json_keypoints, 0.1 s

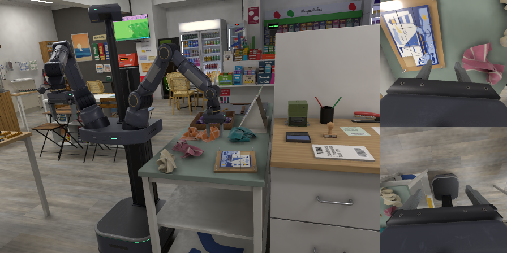R 446 4 306, 0 0 -100, 0 -100 0, 110. L 135 657 131, 0 0 -100, -6 -100 0, 57. Base. Camera 1404 985 576, -90 -33 -28, -32 94 -8
{"right": {"points": [446.2, 4.7, 425.6, 445.9, 69.4, 305.4, 445.9, -60.6, 305.7]}, "left": {"points": [134.9, 656.4, 251.4, 132.7, 618.3, 131.3, 137.3, 695.1, 131.5]}, "base": [0.0, 0.0, 0.000]}

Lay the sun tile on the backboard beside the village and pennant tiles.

{"right": {"points": [445.9, 4.4, 425.6, 445.7, 69.2, 305.5, 445.7, -60.8, 305.8]}, "left": {"points": [134.9, 650.7, 251.8, 133.8, 612.4, 131.8, 135.1, 689.3, 131.9]}}
